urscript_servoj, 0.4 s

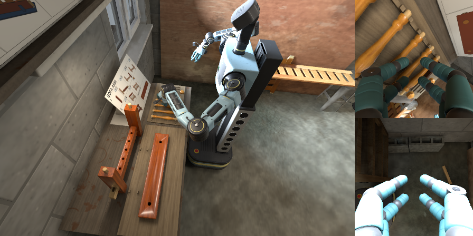R joints 84 139 -109 142 -109 46 -83, 270 -439 881, 45 0 -90, 0 -100 0, 19, tips 18 -18 131, 19 18 131, -19 17 131, -19 -17 131. L joints 63 54 -75 116 -104 61 16, 456 96 889, 20 -44 -88, 68 -58 45, 17, tips 19 18 130, 19 -15 130, -19 -16 129, -19 15 130. Torso joints 680. Base. Camera 319 881 1742, 2 -60 -80, -99 -11 5
servoj([1.4631, 2.4200, -1.9030, 2.4802, -1.9033, 0.8012, -1.4482]) # right
rq_move(211) # right
set_thumb([0.018, -0.018, 0.131]) # right
set_index([0.019, 0.018, 0.131]) # right
set_middle([-0.019, 0.017, 0.131]) # right
set_ring([-0.019, -0.017, 0.131]) # right
servoj([1.0971, 0.9494, -1.3147, 2.0314, -1.8207, 1.0674, 0.2843]) # left
rq_move(217) # left
set_thumb([0.019, 0.018, 0.130]) # left
set_index([0.019, -0.015, 0.130]) # left
set_middle([-0.019, -0.016, 0.129]) # left
set_ring([-0.019, 0.015, 0.130]) # left
set_torso([0.680])
set_base([0.000, 0.000, 0.0000])

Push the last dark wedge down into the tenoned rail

servoj([1.4627, 2.4214, -1.9027, 2.4797, -1.9002, 0.8000, -1.4518]) # right
set_thumb([0.018, -0.018, 0.132]) # right
set_ring([-0.019, -0.018, 0.131]) # right
servoj([1.2749, 0.5094, -1.5297, 1.9457, -2.1548, 1.3775, 0.3010]) # left
rq_move(204) # left
set_thumb([0.019, 0.019, 0.130]) # left
set_index([0.019, -0.019, 0.131]) # left
set_middle([-0.019, -0.019, 0.131]) # left
set_ring([-0.019, 0.019, 0.131]) # left
set_base([0.000, 0.000, -0.0001])
